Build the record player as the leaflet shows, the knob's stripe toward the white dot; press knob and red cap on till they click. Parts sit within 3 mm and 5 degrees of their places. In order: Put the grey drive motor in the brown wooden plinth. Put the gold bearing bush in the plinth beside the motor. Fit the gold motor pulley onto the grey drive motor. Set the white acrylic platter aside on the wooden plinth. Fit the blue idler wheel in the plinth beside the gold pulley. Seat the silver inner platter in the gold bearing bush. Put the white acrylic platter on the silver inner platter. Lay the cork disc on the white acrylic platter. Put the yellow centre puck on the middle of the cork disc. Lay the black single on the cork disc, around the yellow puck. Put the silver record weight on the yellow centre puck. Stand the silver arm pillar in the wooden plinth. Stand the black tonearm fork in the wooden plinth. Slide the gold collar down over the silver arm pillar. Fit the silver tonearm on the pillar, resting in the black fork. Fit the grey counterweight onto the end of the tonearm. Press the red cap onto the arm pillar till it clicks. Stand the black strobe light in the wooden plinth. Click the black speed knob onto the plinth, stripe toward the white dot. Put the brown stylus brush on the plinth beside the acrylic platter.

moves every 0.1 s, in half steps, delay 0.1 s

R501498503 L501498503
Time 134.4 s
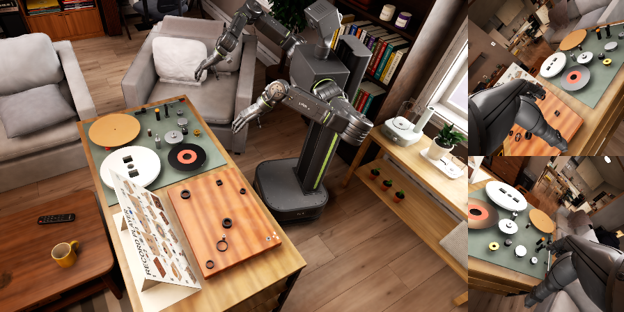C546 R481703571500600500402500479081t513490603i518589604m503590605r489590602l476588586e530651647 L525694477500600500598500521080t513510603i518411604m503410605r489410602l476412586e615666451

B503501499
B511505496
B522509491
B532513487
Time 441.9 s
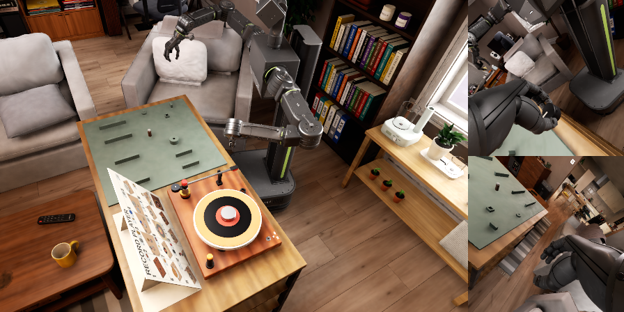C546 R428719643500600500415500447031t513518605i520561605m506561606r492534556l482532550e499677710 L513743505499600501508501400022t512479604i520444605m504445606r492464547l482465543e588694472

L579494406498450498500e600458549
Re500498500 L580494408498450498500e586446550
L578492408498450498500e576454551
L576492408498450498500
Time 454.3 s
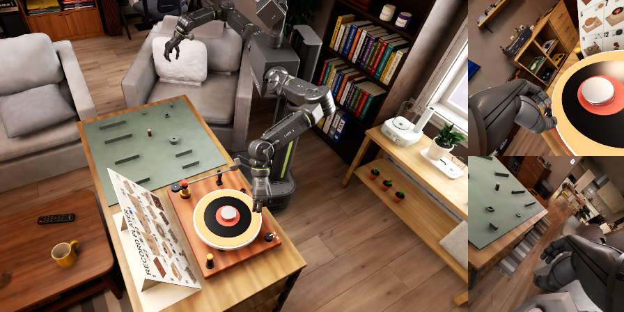C546 R428719643500600500415500447031t513518605i520561605m506561606r492534556l482532550e499677710 L531723408500600499494501600022t513477604i520442605m505442605r492466555l482467550e588660478

L403514603502540502500
L403514603502540502500
L403516603502540500500l500500499
L403514603502540500500
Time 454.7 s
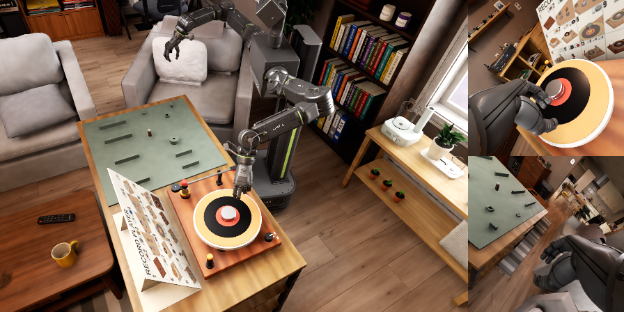C546 R428719643500600500415500447031t513518605i520561605m506561606r492534556l482532550e499677710 L516725424500600499516501599028t513480604i520440605m505440605r492466555l482467551e587660477

L401516603502540502500
L401514603502540502500
L403516603502540502500
L403514603502540500500
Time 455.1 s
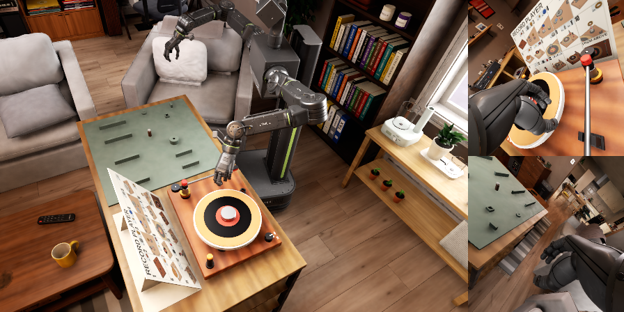C546 R428719643500600500415500447031t513518605i520561605m506561606r492534556l482532550e499677710 L502727438500600499535501594028t513480604i520440605m505440605r492466555l482467550e583667474

L405516601502538502500
L412514593500536502500e434654479
L422512582500532502500e429626489
L427510577500530502500e428582497
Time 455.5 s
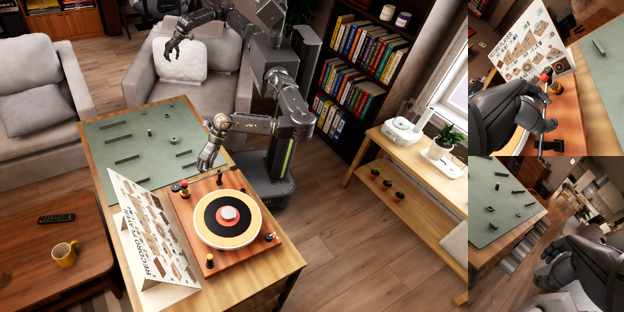C546 R428719643500600500415500447031t513518605i520561605m506561606r492534556l482532550e499677710 L484730457500600500557500582028t513480604i520440605m505440605r492466555l482467550e574685469

L422508584500530500500e422544500
L412510592500534500500e410532504
L407510597500538500500e404528509
L403512599500538502500e405520513
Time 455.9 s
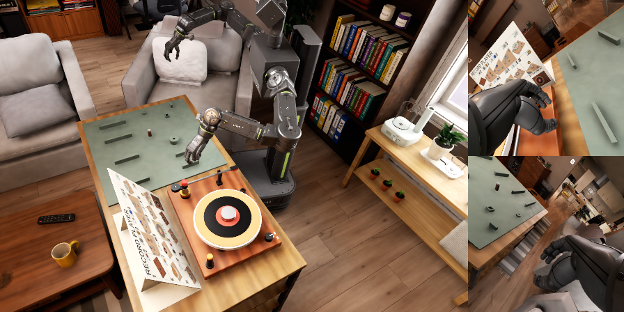C546 R428719643500600500415500447031t513518605i520561605m506561606r492534556l482532550e499677710 L473732468500600500568500573028t513480604i520440605m505440605r492466555l482467550e562697469

L403512601500540502500e403508517
L403512601500538502500e403500521
L405512603500540502500e400492527
L405512601500538502500e400494533
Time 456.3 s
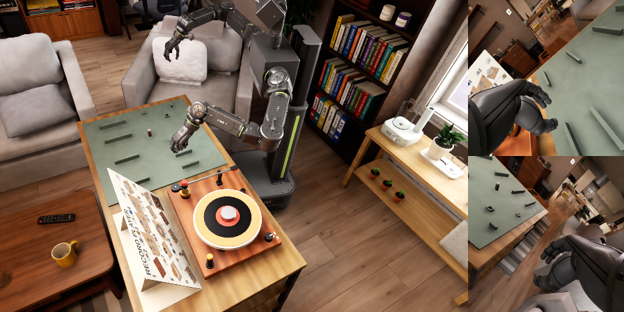C546 R428719643500600500415500447031t513518605i520561605m506561606r492534556l482532550e499677710 L455734486500600500584500555028t513480604i520440605m505440605r492466555l482467550e546699471

L405512601500538502500e403498539
L403512601500538502500
L403514601502540502500
L403514601502540502500
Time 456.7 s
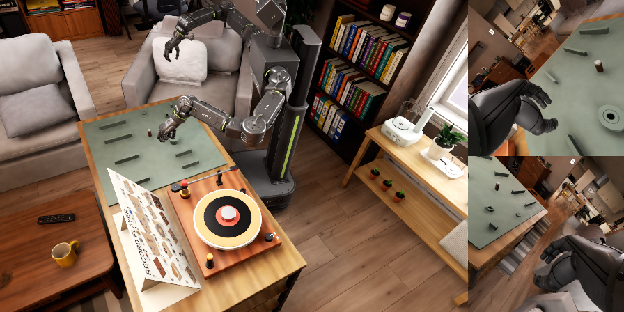C546 R428719643500600500415500447031t513518605i520561605m506561606r492534556l482532550e499677710 L439736502500600499594500535028t513480604i520440605m505440605r492466555l482467550e529698477

L405514599502538502500
L409514597500538502500
L416516588500534502500
L427518577500532502500
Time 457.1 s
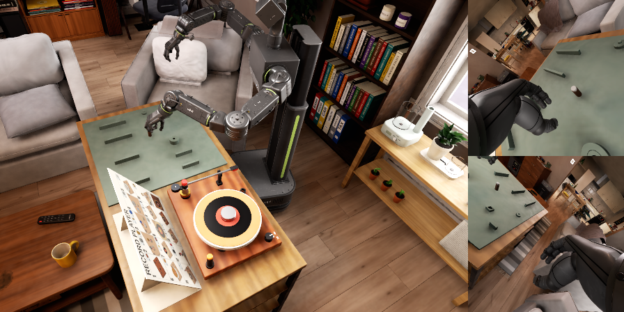C546 R428719643500600500415500447031t513518605i520561605m506561606r492534556l482532550e499677710 L423738518501600500599499514028t513480604i520440605m505440605r492466555l482467550e514701488

L446528558502524502500
L467540536
L483536517
L494524506
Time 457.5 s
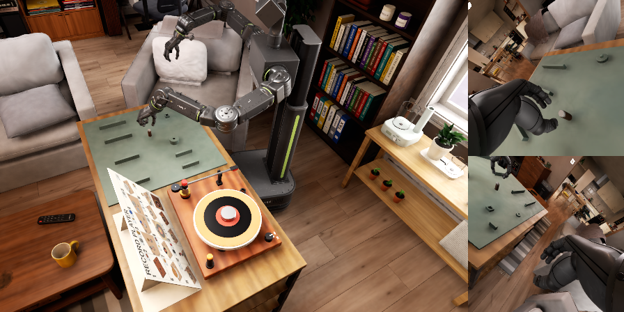C546 R428719643500600500415500447031t513518605i520561605m506561606r492534556l482532550e499677711 L413742529501600500600499499028t513480604i520440605m505440605r492466555l482467550e505702498

hold
hold
hold
hold
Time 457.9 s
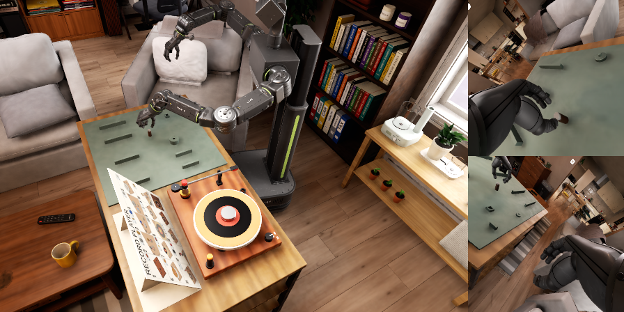C546 R428719643500600500415500447031t513518605i520561605m506561606r492534556l482532550e499677711 L412746530500600500600500498028t513480604i520440605m505440605r492466555l482467550e504704499

hold
hold
L504500496
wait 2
L502500498
hold
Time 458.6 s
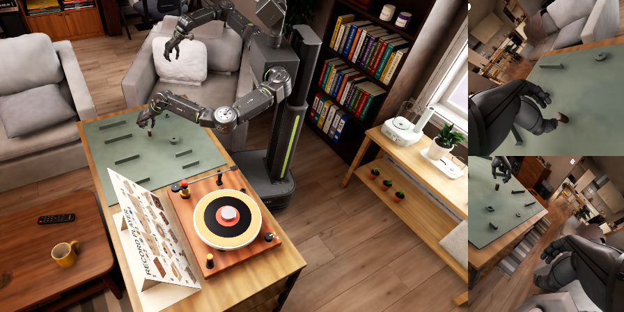C546 R428719643500600500415500447031t513518605i520561605m506561606r492534556l482532550e499677711 L412746530500600500600500498028t513480604i520440605m505440605r492466555l482467550e505704499

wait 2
L504514500
L506530502
L506542502
L504542500
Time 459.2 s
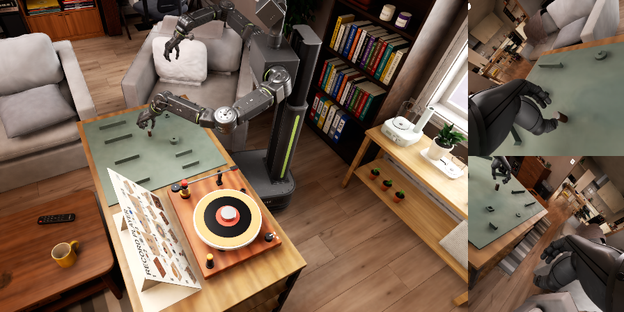C546 R428719643500600500415500447031t513518605i520561605m506561606r492534556l482532550e499677711 L412748530500600500600500498028t513480604i520440605m505440605r492466555l482467550e505705499

L504528500
hold
L504504500
Lt500498500i500502500m500502500
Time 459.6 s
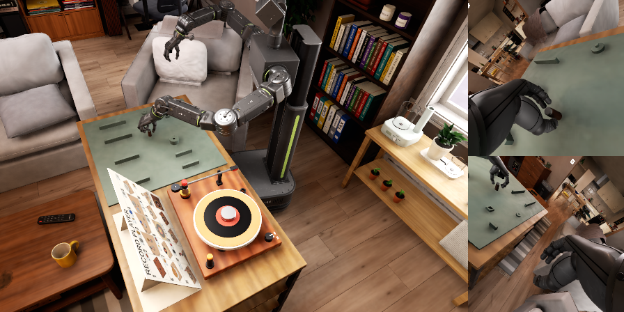C546 R428719643500600500415500447031t513518605i520561605m506561606r492534556l482532550e499677711 L412753530500600500600500498028t513480604i520440605m505440605r492466555l482467550e505708499

Lt500496500i500505500m500504500
Lm500504500
Lt500497500i500505500m500504500
Lt500497500i500505500m500504500
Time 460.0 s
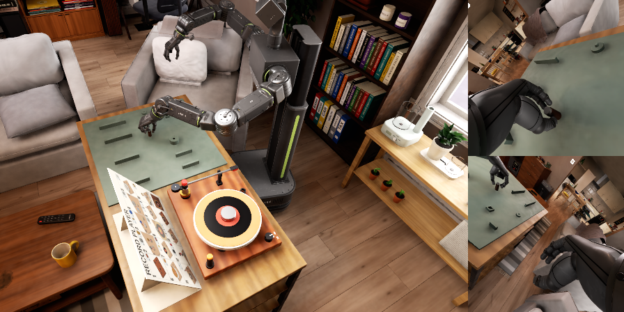C546 R428719643500600500415500447031t513518605i520561605m506561606r492534556l482532550e499677711 L412753530500600500600500498022t513478604i520443605m505443605r492466555l482467550e505708499

Li500505500m500504500
Lt500497500i500505500m500504500
Lt500497500i500505500m500504500
Lt500499500i500501500m500504500
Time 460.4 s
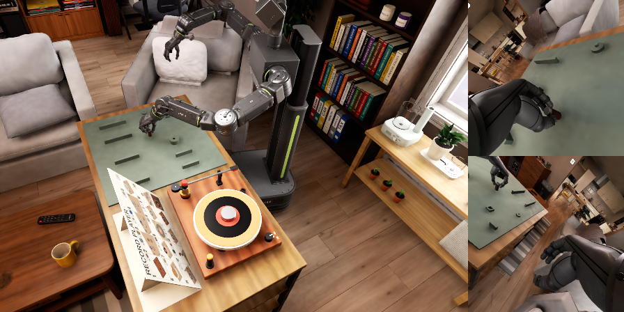C546 R428719643500600500415500447031t513518605i520561605m506561606r492534556l482532550e499677711 L412753530500600500600500498013t513475604i520450606m505448605r492466555l482467550e505708499

Li500502499m499500500
Lt500494498i499504498m500501499
Lt501491498m500502499r500500497l501500498
Li499504499m500503499
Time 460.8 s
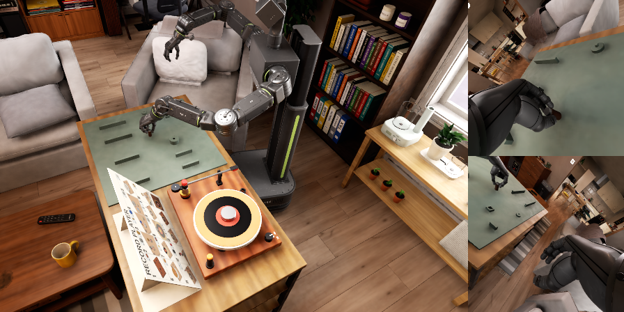C546 R428719643500600500415500447031t513518605i520561605m506561606r492534556l482532550e499677711 L412753530500600500600500498011t513474604i520451605m505450605r492466555l482467550e505708499

Li499505499
Lr500500498l501500498
Lr500500498
Lr500500498l500500498
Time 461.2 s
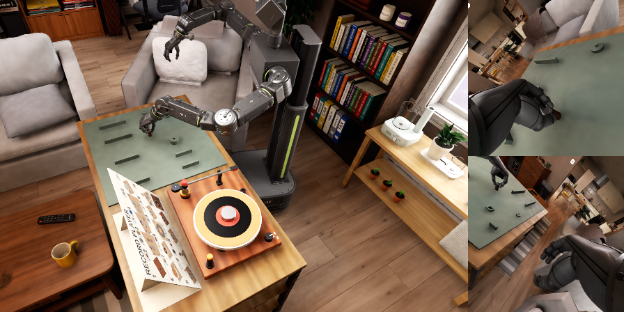C546 R428719643500600500415500447031t513518605i520561605m506561606r492534556l482532550e499677711 L412753530500600500600500498010t513473604i520451606m505451605r492466552l483467547e505708499

hold
Lr500500498l500500498
L506488496
L511468491
L530454476
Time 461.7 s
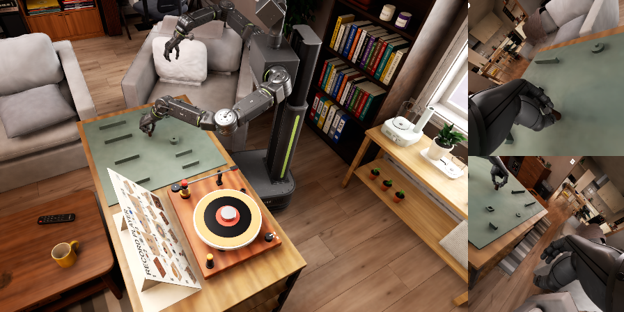C546 R428719643500600500415500447031t513518605i520561605m506561606r492534556l482532550e499677711 L413753530500600500600500498010t513473604i520451606m505451605r492466549l482467545e505708499

L561452456r499499499l500499499
L587458434
L605462420t502491497i499506498m500504498
L612466414t502490497i499507498r500499499l500499499
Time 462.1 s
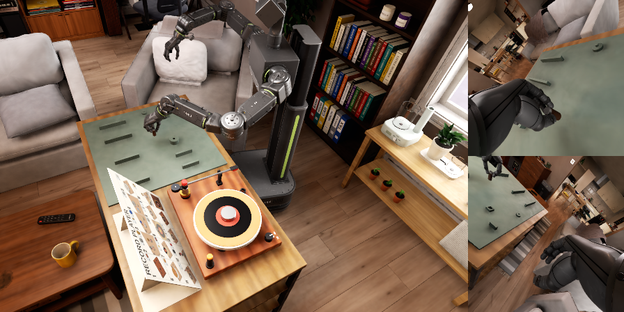C546 R428719643500600500415500447031t513518605i520561605m506561606r492534556l482532550e499677711 L422745523499600500600501498010t513473604i520451606m505451605r491466548l482466544e512706491

L614468414500500498500t502489496i499507497
L614468414r500499499e615470430
L614468414t501490497r500499499l500499500e616466440
L616468413e623462447
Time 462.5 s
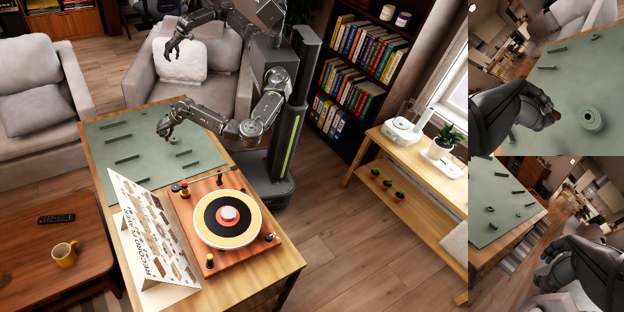C546 R428719643500600500415500447031t513518605i520561605m506561606r492534556l482532550e499677711 L440740509499600500600501498009t513472604i520451605m505451605r492465547l482465543e529703478

L616468413
L616466413
L614466416
L614466416
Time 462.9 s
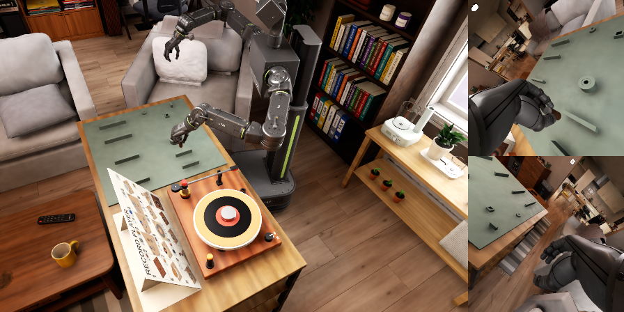C546 R428719643500600500415500447031t513518605i520561605m506561606r492534556l482532550e499677710 L456736496499600500600501498009t513473604i520451605m505451604r492464547l482465543e550696470

L614466416
L614466414
L614468414
L614466414
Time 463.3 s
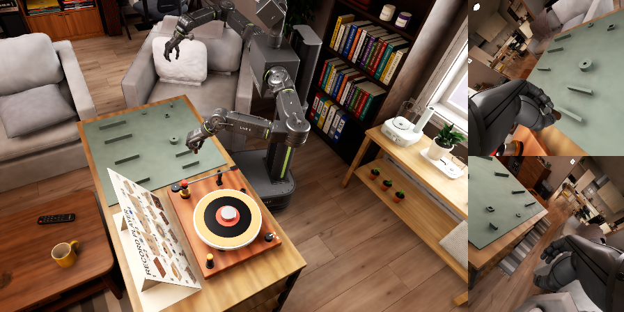C546 R428719643500600500415500447031t513518605i520561605m506561606r492534556l482532550e499677710 L476730481499600500600501498009t513473604i520451605m505451604r492464547l482465543e571689468

L614466414
L614466414
L614466414e593474537
L614468414e583484538
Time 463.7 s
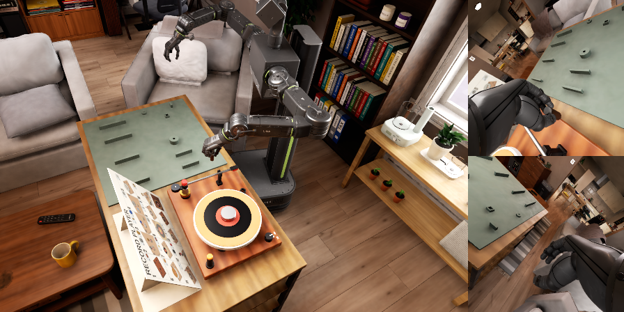C546 R428719643500600500415500447031t513518605i520561605m506561606r492534556l482532550e499677710 L494725467500600500600500498009t513473604i520451605m505451604r492464547l482465543e589681473

L614470416e573492537
L610482418
L601494425
L588516436
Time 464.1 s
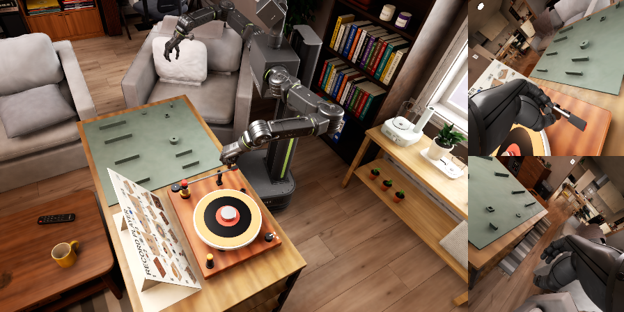C546 R428719643500600500415500447031t513518605i520561605m506561606r492534556l482532550e499677710 L512721453499600500600501498009t513473604i520451605m505451604r492464547l482465543e602679479

L572540447
L555562460
L538578471
L523582484
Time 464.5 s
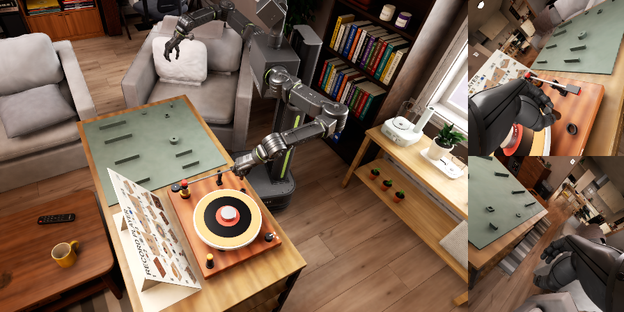C546 R428719643500600500415500447031t513518605i520561605m506561606r492534556l482532550e499677710 L522726445500600500600500498009t513473604i520451605m505451604r492464547l482465543e608680482

L514578493
L506558500
L504534502
hold
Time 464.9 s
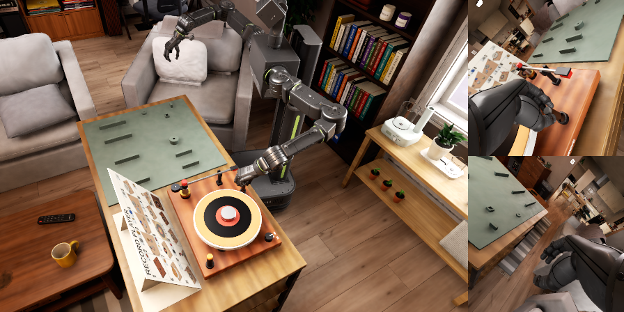C546 R428719643500600500415500447031t513518605i520561605m506561606r492534556l482532550e499677710 L525739443500600500600500498009t513473604i520451605m505451604r492464547l482465543e608682482

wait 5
L500498502
Lt502489497
hold
L500498502
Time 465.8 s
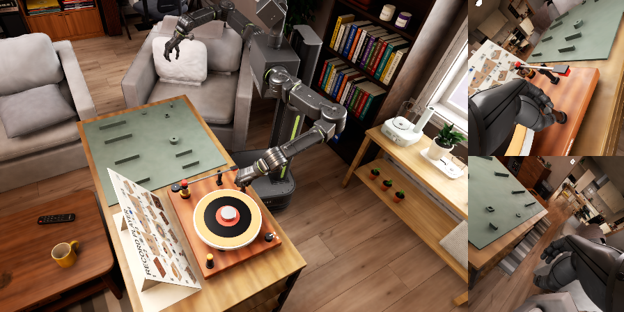C546 R428719643500600500415500447031t513518605i520561605m506561606r492534556l482532550e499677710 L525740443500600500600500498009t513473604i520451605m505451604r492464547l482465543e608682482

hold
hold
L502502502
L502506502
L502510500
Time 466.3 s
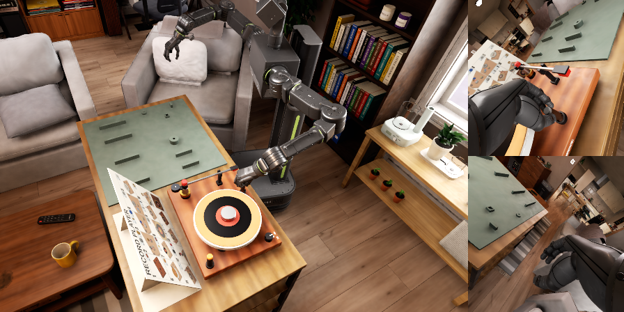C546 R428719643500600500415500447031t513518605i520561605m506561606r492534556l482532550e499677710 L525740443500600500600500498009t513473604i520451605m505451604r492464547l482465543e608682482

L502510500
L502512500
L502512502
L502512502
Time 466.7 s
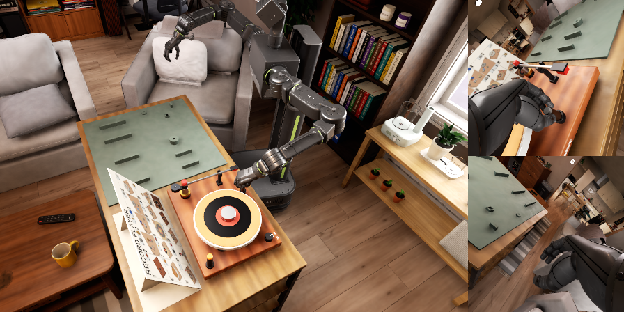C546 R428719643500600500415500447031t513518605i520561605m506561606r492534556l482532550e499677710 L525742443500600500600500498009t513473604i520451605m505451604r492464547l482465543e607682482

L502512502
L502510500
hold
hold
